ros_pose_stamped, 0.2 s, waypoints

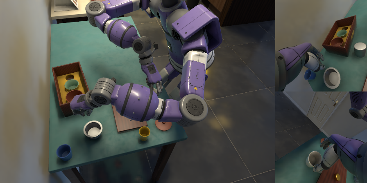R 205 168 92, 1 0 -100, -17 99 0, 75, tips 15 2 125, 24 92 126, 6 91 125, -10 41 66. L 549 238 143, 0 0 -100, -80 60 0, 8, tips 15 -37 125, 24 -66 126, 6 -55 126, -10 -40 66. Base. Camera 537 707 820, -26 -57 -77, -93 37 4
right_pose: {position: {x: 0.2054, y: 0.1683, z: 0.0924}, orientation: {x: -0.086, y: 0.996, z: -0.001, w: 0.004}}
right_gripper: {position: 0.0746}
right_thumb: {thumb_x: 0.0151, thumb_y: 0.0020, thumb_z: 0.1246}
right_index: {index_x: 0.0237, index_y: 0.0917, index_z: 0.1255}
right_middle: {middle_x: 0.0061, middle_y: 0.0914, middle_z: 0.1253}
right_ring: {ring_x: -0.0101, ring_y: 0.0407, ring_z: 0.0664}
left_pose: {position: {x: 0.5492, y: 0.2384, z: 0.1428}, orientation: {x: -0.448, y: 0.894, z: -0.001, w: 0.001}}
left_gripper: {position: 0.0082}
left_thumb: {thumb_x: 0.0154, thumb_y: -0.0370, thumb_z: 0.1247}
left_index: {index_x: 0.0236, index_y: -0.0656, index_z: 0.1258}
left_middle: {middle_x: 0.0061, middle_y: -0.0548, middle_z: 0.1257}
left_ring: {ring_x: -0.0099, ring_y: -0.0400, ring_z: 0.0662}
base: {forward: 0.0000, left: 0.0000, turn_left: 0.000}

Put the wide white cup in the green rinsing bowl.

right_gripper: {position: 0.0750}
right_thumb: {thumb_x: 0.0152, thumb_y: 0.0017, thumb_z: 0.1246}
right_index: {index_x: 0.0237, index_y: 0.0919, index_z: 0.1255}
right_middle: {middle_x: 0.0061, middle_y: 0.0913, middle_z: 0.1253}
right_ring: {ring_x: -0.0101, ring_y: 0.0406, ring_z: 0.0665}
left_gripper: {position: 0.0000}
left_thumb: {thumb_x: 0.0154, thumb_y: -0.0421, thumb_z: 0.1247}
left_index: {index_x: 0.0236, index_y: -0.0596, index_z: 0.1258}
left_middle: {middle_x: 0.0061, middle_y: -0.0509, middle_z: 0.1257}
left_ring: {ring_x: -0.0099, ring_y: -0.0398, ring_z: 0.0665}
base: {forward: -0.0002, left: 0.0002, turn_left: 0.000}
